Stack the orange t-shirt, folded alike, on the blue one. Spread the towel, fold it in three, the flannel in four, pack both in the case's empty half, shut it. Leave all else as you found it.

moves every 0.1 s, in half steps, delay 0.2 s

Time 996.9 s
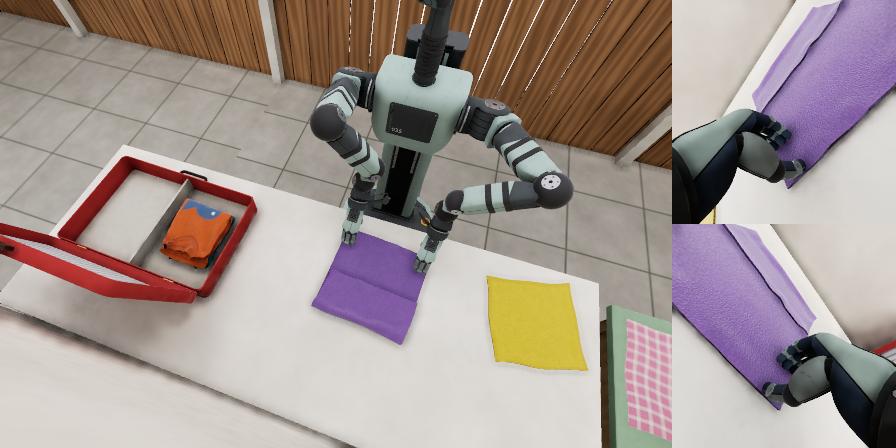C561 R521769389498600495463495407032t513518604i518563605m503563606r490563602e502664415 L575769365498600495543505590033t512483604i518437605m503437605r489437602e638680374

Rt500499501i500499501m500498500r500498500 Lt501499501i500502500m500502500r500502500
R498510499t500503501i500496501m500494500r500495500 L498508499t501496500i500505500m500505500r500506500
R499510497r500495500 L499508497
R497510495t500504500i500493499m500494499r500495500 L497508495t501495500i500506500m500505500r500506500
R496510494t500506500i500492500m500494500r500495500 L498510493i500506500m500505500r500506500
R496512494t501502500m500494500r500495500 L498508493i500506500m500505500r500506500
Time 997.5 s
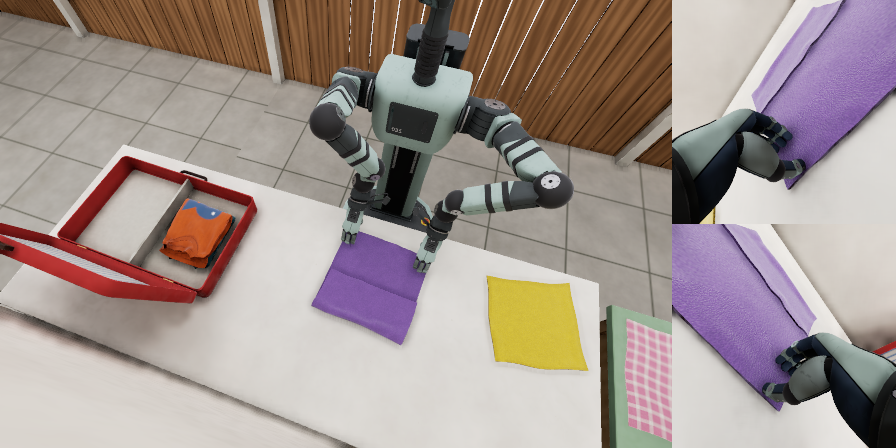C561 R521768388498600495463495407028t512517605i518559606m503557605r490558602e501664416 L575769365498600496543505590028t512482604i518442606m503442605r489443602e638680374

R496510494i500494500m500495500r500495500 L497508495t501500500i500506500m500505500r500506500
R496510494i500493499m500494499r500495500 L497510495i500506500m500505500r500506500
R496512494i500493499m500494499r500495500 L497510495i500506500m500505500r500506500
R496512494i500494499m500495500r500495500 L497510495i500507500m500505500r500506500
R496512494i500495500m500496500r500495500 L497510495i500507499m500505500r500506500
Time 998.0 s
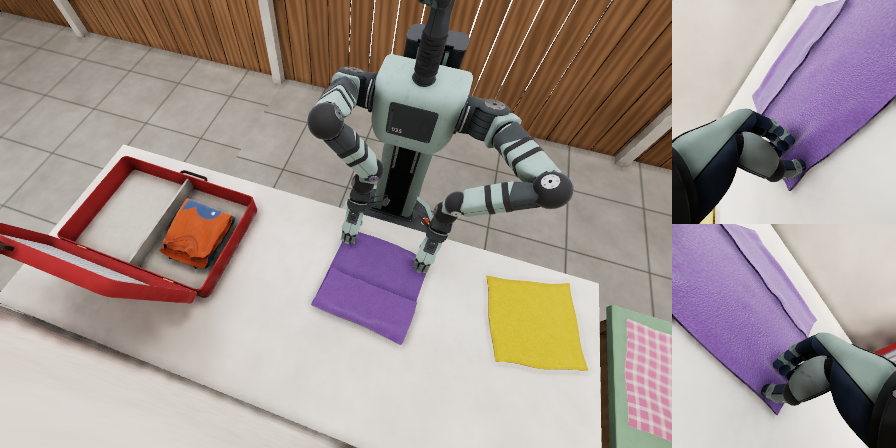C561 R521768387498600496463495407021t512515605i518549605m503549605r490551602e500664416 L574769363498600495543505590022t512484605i518450606m503449605r489452603e638680374

R496512492i500495500m500496500r500495500 L497510495i500508499m500505500r500506499e504512499
R496512494i500495500m500496500r500495500 L497510495i500507499m500505500r500506499
Ri500495499m500496500r500494500 L499510496i500506499m500505500r500505500
R497512497t501506499i500495498m500496500r500494500 Lm500505500
Ri500496499m500495500r500495500 Li500503499m500505500
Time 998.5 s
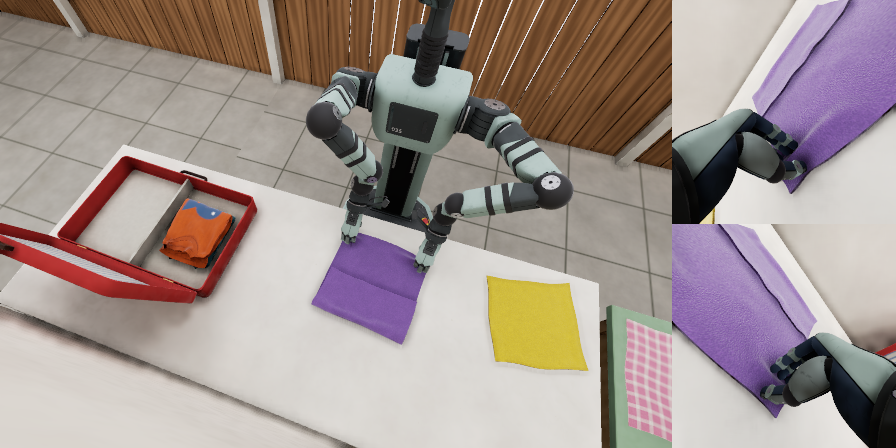C561 R520768386498600496463496407016t512513605i518542605m503543605r490543603e499664416 L573769362498600495543505590015t512485605i518459605m503457605r489460602e639681374

Rt501512499i500499500m500501500 Lt501490499i500502499m500501499
Rt502520497i499497499m500499499 Lt501481497i499506498m500503498
Rt502527494i499492497m500497498 Lt502474494i498510495m501505497
Rt503526493i499491496m500496498 Lt502477494
Ri499490495m501496498 Lt502480494
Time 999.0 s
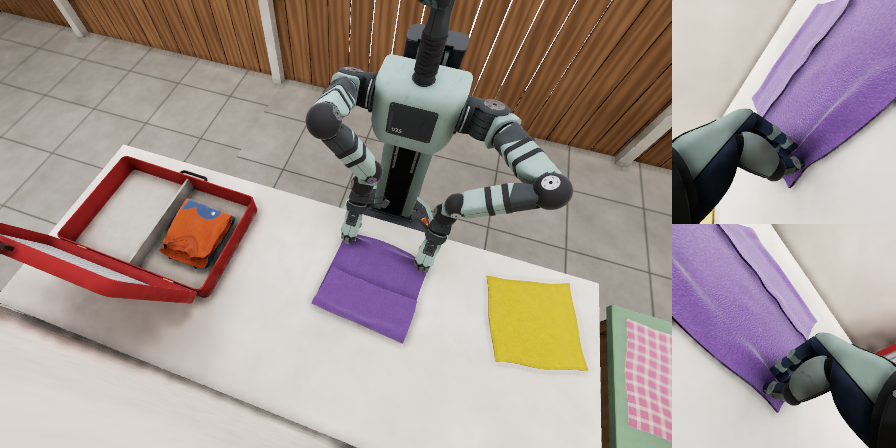C561 R520769385498600496463495407002t512524604i517538604m503539604r490538603e499664416 L573769362498600495543505590003t513477604i518463604m503461604r489462603e639681374

Rt502521493m501495498 Lt502479493m500505498
R499506502t502521493i498489495m501494498 L500506500
R496494499501500498500 L499494497502500501500
R496480494503500499500 L497480495503500499500t502479493m501505498
R495464490505500497500 L494462492505500497500
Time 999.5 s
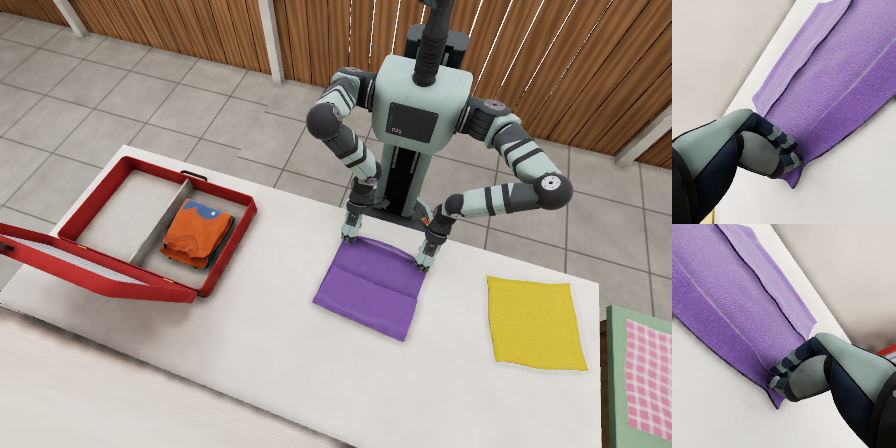C561 R520768385498600496463495407000t512525604i517538604m504538605r490538603e499664417 L573768361498600496543504590000t513476604i519463604m503463604r489462603e639681374

R494452487508500496500t502522492m500494497 L494450487508500496500t501479493
R491452482509500497500e461464533 L491450482510500495500
R489456477509500497500e466472531 L489456477510500495500
R486462472510500495500 L486462472510500495500
R486462466510500495500 L486464466510500495500
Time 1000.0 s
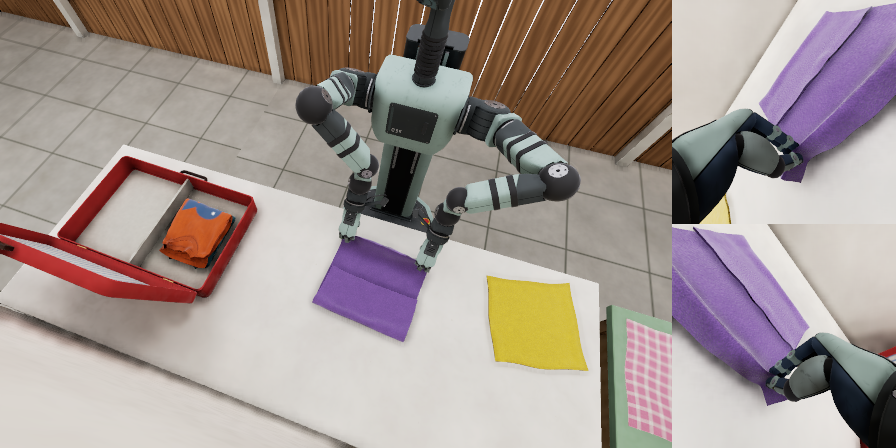C561 R518757381501600503463503407000t513526604i518538604m506538605r490538603e492656424 L572757357501600503543497590000t513475604i519463604m506463605r489462603e638672376

R483466463512498496500 L484466461510500495500
R480470458512498496500 L480470458510500495500
R479478455512500496500 L479476455511500493500
R480486453510500495500 L479484455511500493500
R480496453510500495500 L478494453510500495500
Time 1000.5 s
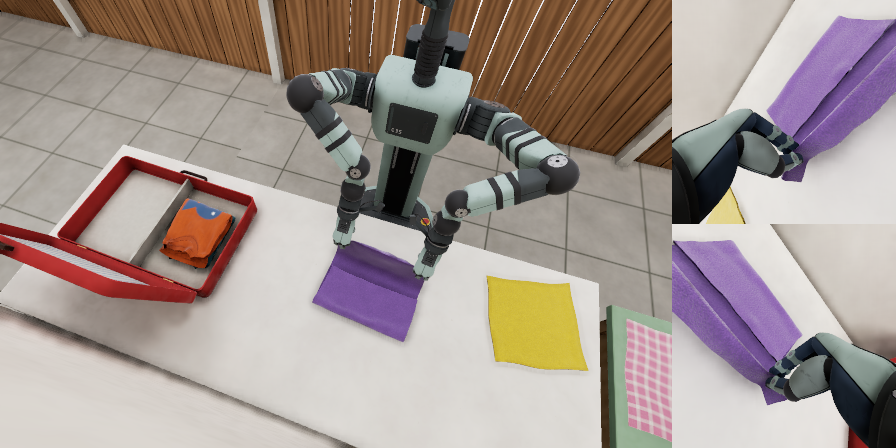C561 R513749371505599513463514408000t513525604i518538604m506538605r490538603e488653428 L567749347506599513543486589000t513476604i519463604m506463605r489462603e633667376

R478502453512500496500 L480502453510500495500
R479506451512500496500 L479508451512500496500
R479508451510500495500 L479510451512500496500e447520488
R478512453510500495500 L478512453510500495500
R478514453509500497500 L477514454508500494500
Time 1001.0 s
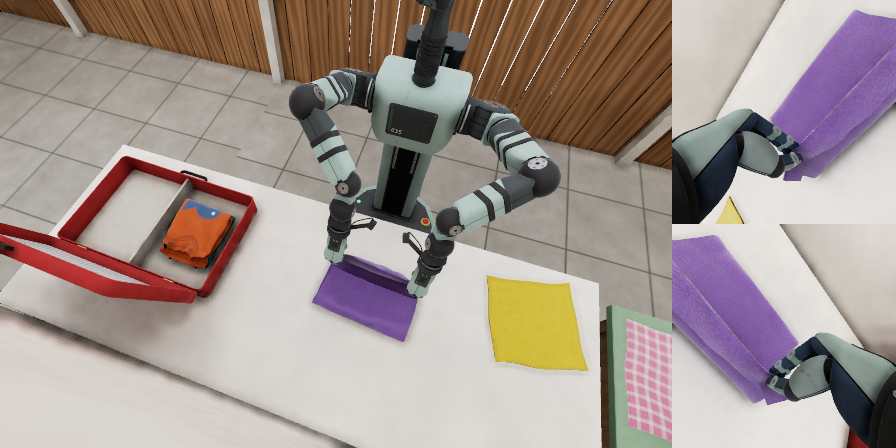C561 R508749358510597524464526410000t513525604i518538604m506538605r490538603e490658423 L562749334511597524542474587000t513475604i519463604m506463605r489462603e621669374

R481520456509500497500 L481518456508500494500
R482524458509500497500 L480522458508500496500
R482532460509500497500 L482530460508500496500
R481534462507500498500 L483536463508500496500
R483536469 L486536468
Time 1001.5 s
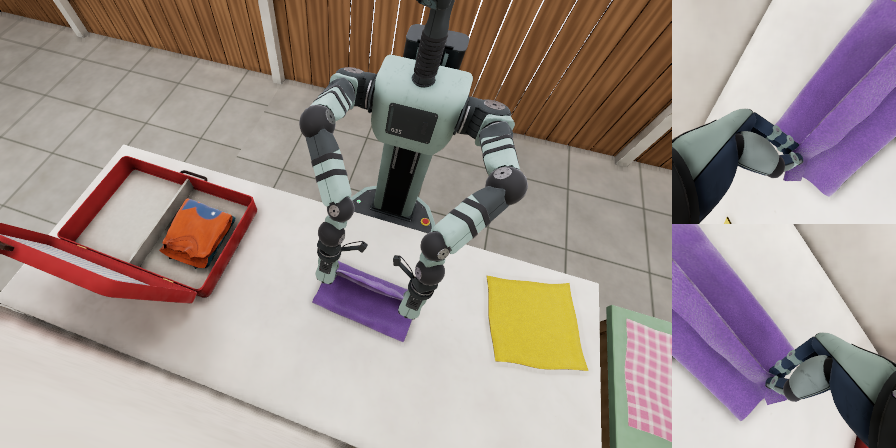C561 R503754346513594533465535413000t512525604i518538604m506538605r490538603e497669415 L556754323515594532541465584000t513476604i519463604m506463605r489462603e604676374

R487532475501500498500 L487530475
R493526483 L493524483
R495520490 L495520490
L497512495
hold
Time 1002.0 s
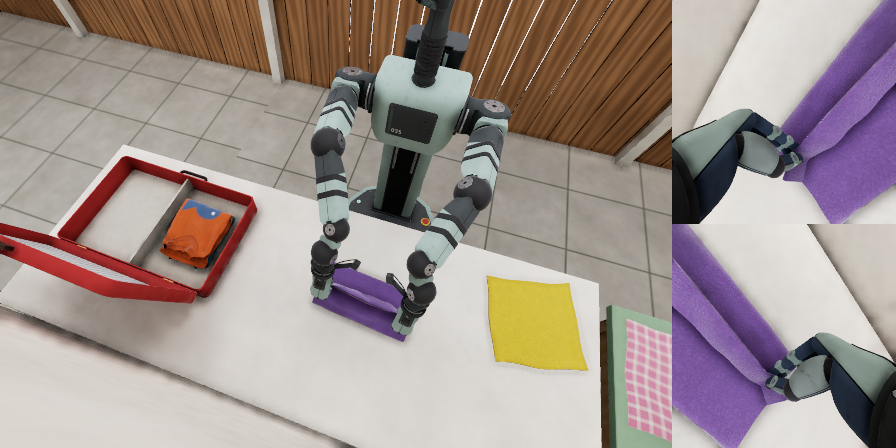C561 R500761340514593535466537414000t513525604i518538604m506538605r490538603e503680411 L553761316516593534540463584000t513475604i519463604m506463605r489462603e591687376

R499500502
hold
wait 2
L503500503
hold
hold
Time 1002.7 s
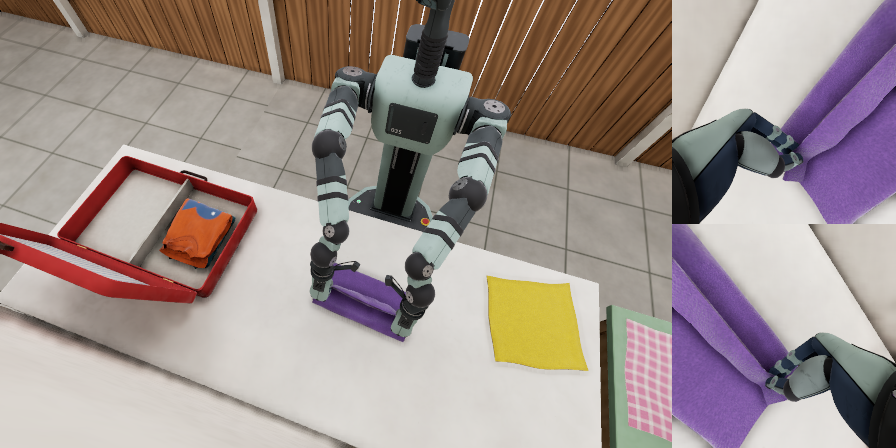C561 R500761339514593534466537414000t513525604i518538604m506538605r490538603e503681410 L553762316516593533540463584000t513475604i519463604m506463605r489462603e590687376

L503502505
hold
hold
L501500503
hold
